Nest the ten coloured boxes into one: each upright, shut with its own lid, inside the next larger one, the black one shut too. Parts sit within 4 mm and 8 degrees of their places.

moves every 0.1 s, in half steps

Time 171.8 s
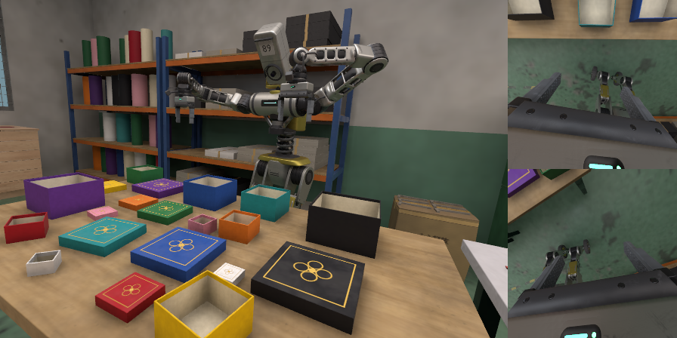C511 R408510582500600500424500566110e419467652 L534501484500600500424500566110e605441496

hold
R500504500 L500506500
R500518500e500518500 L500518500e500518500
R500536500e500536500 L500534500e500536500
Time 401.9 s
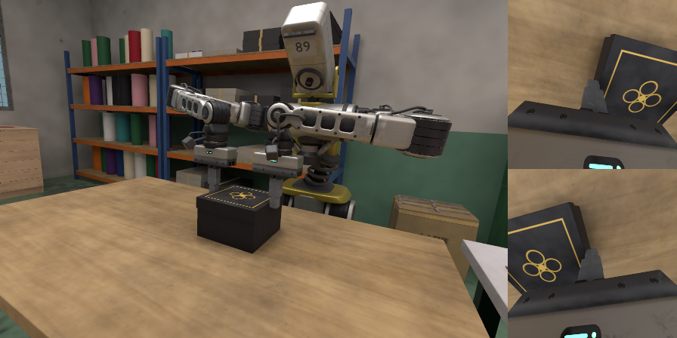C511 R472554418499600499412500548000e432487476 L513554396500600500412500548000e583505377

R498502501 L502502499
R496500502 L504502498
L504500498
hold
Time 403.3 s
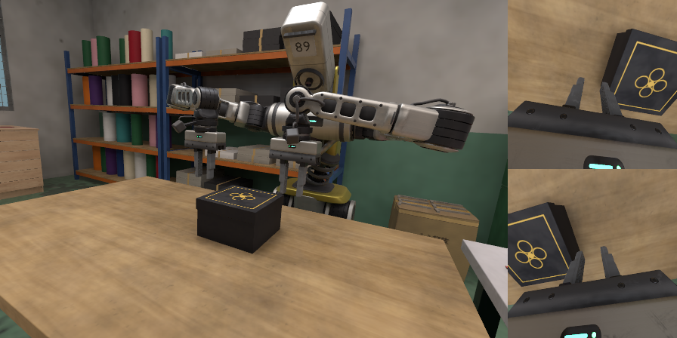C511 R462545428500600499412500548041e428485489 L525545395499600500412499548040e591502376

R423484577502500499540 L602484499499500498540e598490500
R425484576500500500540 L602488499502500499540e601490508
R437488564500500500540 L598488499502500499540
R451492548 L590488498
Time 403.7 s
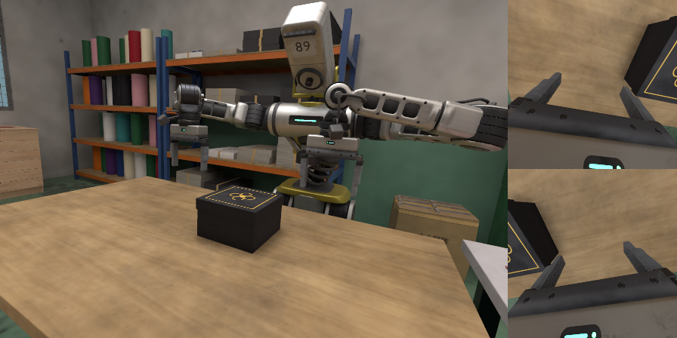C511 R448541443501600499412501548110e426490511 L546542395499600500412499548109e613500377

R466494530 L571492500
R480496518 L550494500
R490498510 L531496499
R494500506 L520498498499500498500
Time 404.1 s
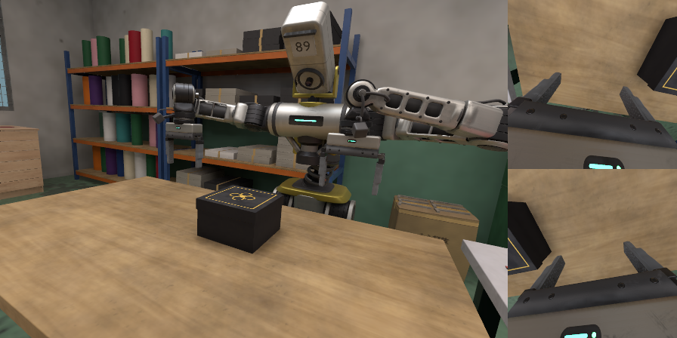C511 R444541446500600499412501548110e427492517 L556541395500600500412500548109e625500381

R497500504 L511500499
R496500502 L506500499
hold
R500500500 L503500501
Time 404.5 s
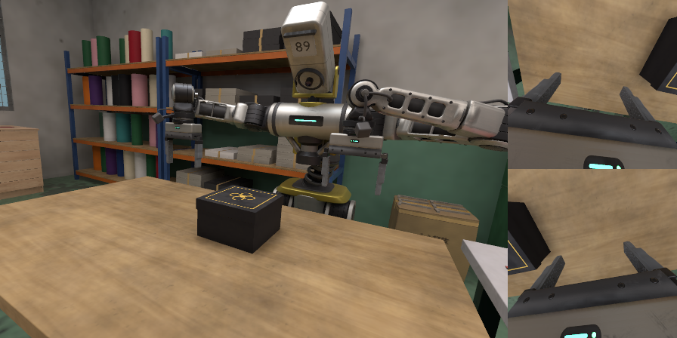C511 R443541447500600499412501548110e427492517 L557541395500600499412500548109e627500382

hold
hold
hold
hold
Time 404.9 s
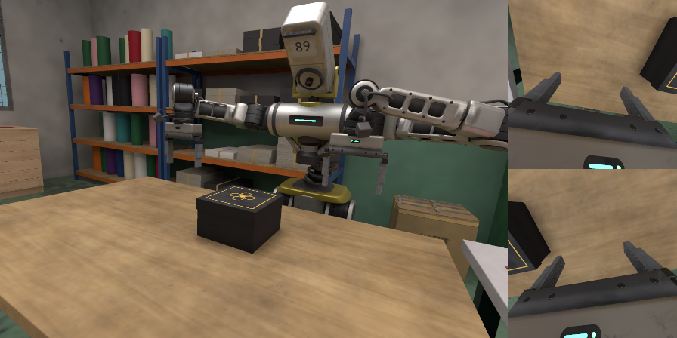C511 R443541447500600499412501548110e427492517 L557541395500600499412500548109e627500382

hold
hold
hold
hold
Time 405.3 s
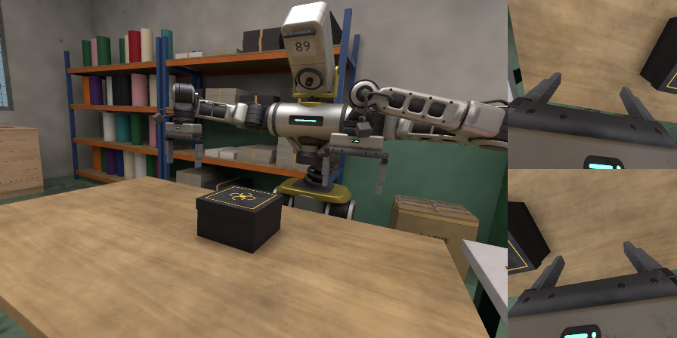C511 R443541447500600499412501548110e427492517 L557541395500600499412500548109e627500382

done
